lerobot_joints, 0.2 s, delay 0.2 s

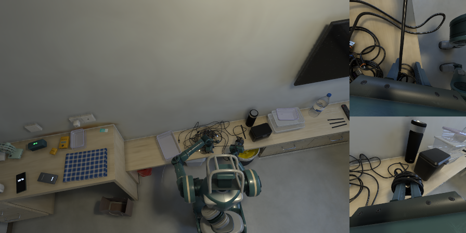R joints 0 16 -23 126 -41 -81 29, 462 -274 120, 77 -50 -39, -36 -85 39, 14. L joints 55 12 -68 81 68 -82 -48, 451 -44 28, -9 -33 -94, -95 30 -1, 36. Torso joints 81. Base. Camera -318 226 1998, 51 2 -86, -8 -99 -7
{"right_j1.pos": -0.3, "right_j2.pos": 16.4, "right_j3.pos": -22.7, "right_j4.pos": 126.1, "right_j5.pos": -40.5, "right_j6.pos": -81.1, "right_j7.pos": 29.0, "right_grip.pos": 13, "left_j1.pos": 54.6, "left_j2.pos": 11.9, "left_j3.pos": -67.6, "left_j4.pos": 80.6, "left_j5.pos": 67.7, "left_j6.pos": -81.9, "left_j7.pos": -48.1, "left_grip.pos": 33, "t1.pos": 81.1, "forward.pos": 0.0, "left.pos": 0.0, "turn_left.pos": 0.0}

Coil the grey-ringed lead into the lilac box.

{"right_j1.pos": -0.1, "right_j2.pos": 15.9, "right_j3.pos": -23.3, "right_j4.pos": 125.9, "right_j5.pos": -41.2, "right_j6.pos": -81.3, "right_j7.pos": 28.9, "right_grip.pos": 0, "left_j1.pos": 55.5, "left_j2.pos": 11.8, "left_j3.pos": -67.6, "left_j4.pos": 81.2, "left_j5.pos": 67.4, "left_j6.pos": -83.2, "left_j7.pos": -46.6, "left_grip.pos": 37, "t1.pos": 81.2, "forward.pos": -0.1, "left.pos": 0.2, "turn_left.pos": 0.0}
